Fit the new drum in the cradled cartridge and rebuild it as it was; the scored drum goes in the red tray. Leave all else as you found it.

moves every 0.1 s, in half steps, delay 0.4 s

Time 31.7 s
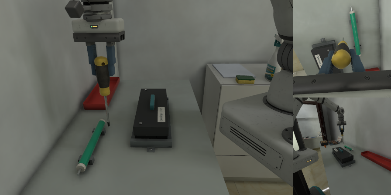C525 R470547379500600497402500520033e559460394

R588490549496600499500
R583494548497596496500
R558506533497568496500
R530516516500538498500
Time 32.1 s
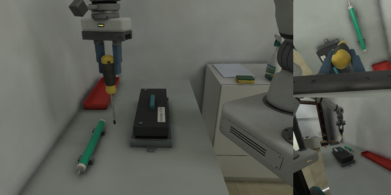C525 R476546382499600496410500543033e565456395

R509516506
hold
R502500500500500500500
R500498500
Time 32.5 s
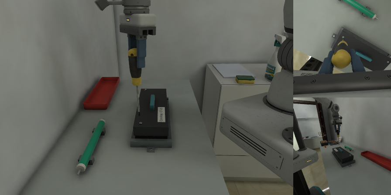C525 R492545391497600495453503588033e579449400

hold
R498502498
R495506497
R495508495
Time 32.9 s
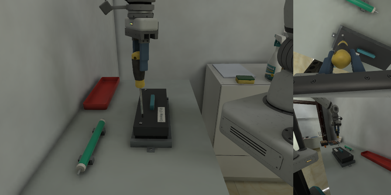C525 R494547392497600495459503591033e580449400

R495508495
R495510497
R495510497
R496510499
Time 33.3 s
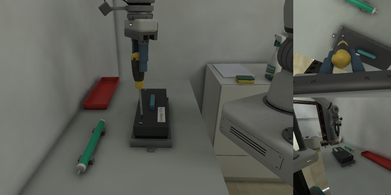C525 R493548392497600495459503591033e579449400

R500510498
R500510500
R500512500
R500500500
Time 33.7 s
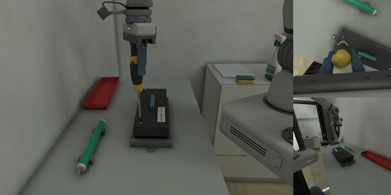C525 R492550391497600495458503591033e577450399

hold
hold
hold
hold
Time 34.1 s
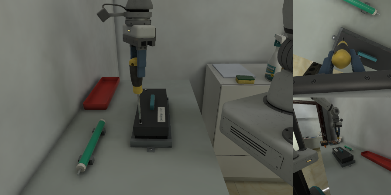C525 R492551391496600495458503591033e576450399

hold
hold
R502502500500456498500
R502506500500410498500
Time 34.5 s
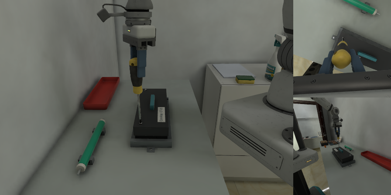C525 R492551391496600496458503591033e577450399

R502506500500388498500
R502506500500386500500
R502504502500386500500
R502504502500384498500
